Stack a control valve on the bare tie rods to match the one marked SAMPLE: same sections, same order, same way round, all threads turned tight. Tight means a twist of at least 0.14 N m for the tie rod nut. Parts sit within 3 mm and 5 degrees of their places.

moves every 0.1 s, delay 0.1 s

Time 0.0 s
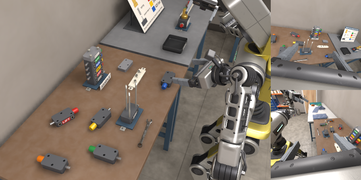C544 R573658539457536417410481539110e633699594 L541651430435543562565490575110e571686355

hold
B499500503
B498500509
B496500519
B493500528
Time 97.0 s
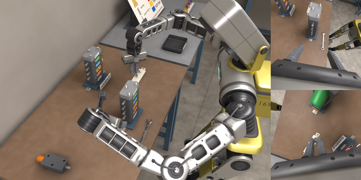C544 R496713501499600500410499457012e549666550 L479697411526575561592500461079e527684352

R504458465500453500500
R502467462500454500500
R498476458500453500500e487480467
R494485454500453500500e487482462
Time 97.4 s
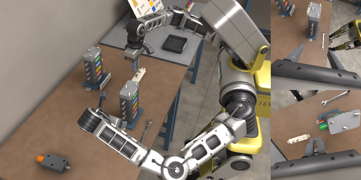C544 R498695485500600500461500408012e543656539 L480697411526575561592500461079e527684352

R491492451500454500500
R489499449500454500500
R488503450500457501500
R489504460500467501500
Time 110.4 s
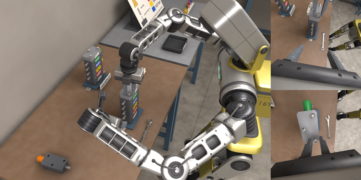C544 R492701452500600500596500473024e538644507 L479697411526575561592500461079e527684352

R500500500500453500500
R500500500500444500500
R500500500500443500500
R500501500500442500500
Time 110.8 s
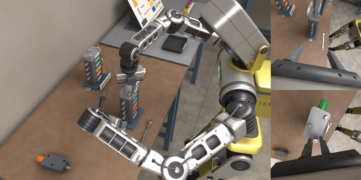C544 R492701452500600500595500532024e537646508 L479697411526575561592500461079e527684352

R500500500500442500500
R500500500500442500500
R499500500500442500500
R500500500500442500500
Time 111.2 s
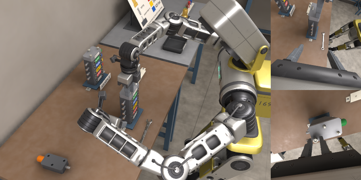C544 R492701452500600500535500594024e536650509 L479697411526575561592500461079e527684352

R500500499500442500500
R500500500500443500500
R500500500500443500500
R500500500500442500500
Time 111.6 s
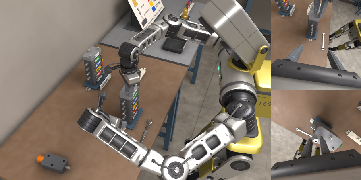C544 R492701452500600500449500586024e536652509 L479697411526575561592500461079e527684352

R500500500500442500500
R500500500500442500500
R500500500500442500500
R500500500500442500500
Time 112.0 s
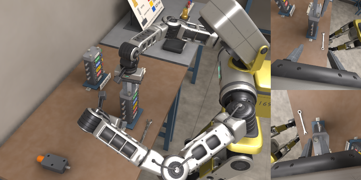C544 R492701452500600500401500515024e535654509 L479697411526575561592500461079e527684352

R500501500500442500500
R500500500500442500500
R500500500500442500500
R500500500500442500500
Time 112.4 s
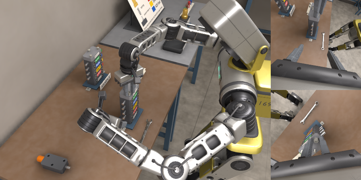C544 R492701452500600500426500432024e535656509 L479697411526575561592500461079e527684352

R500500500500444500500
R500500500500453500500
R500500500500463500500
R500500500500475500500
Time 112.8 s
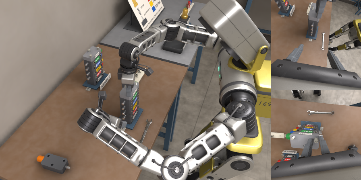C544 R492701452500600500499500400024e534657509 L479697411526575561592500461079e527684352

R500500500500485500476
R500500500500493500500
hold
hold
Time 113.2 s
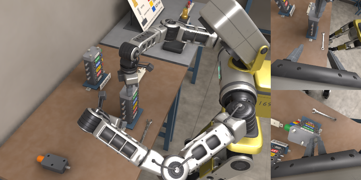C544 R492701452500600500526500403012e534658509 L479697411526575561592500461079e527684352

R500500500500504500500
R500500500500524500500
R500500500500546500500
R500500500500555500500
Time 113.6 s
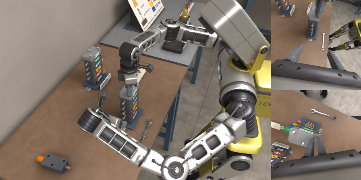C544 R492701452500600500510500401012e534657509 L479697411526575561592500461079e527684352

R500500500500557500500
R500500500500557500500e501494499
R500500501500557500500
R500500501500557500500
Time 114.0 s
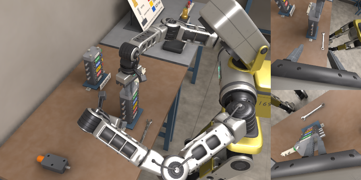C544 R492701452500600500431500427012e535656509 L479697411526575561592500461079e527684352

R500500501500557500500
R501500501500557500500
R501500501500557500500
R501500501500556500500
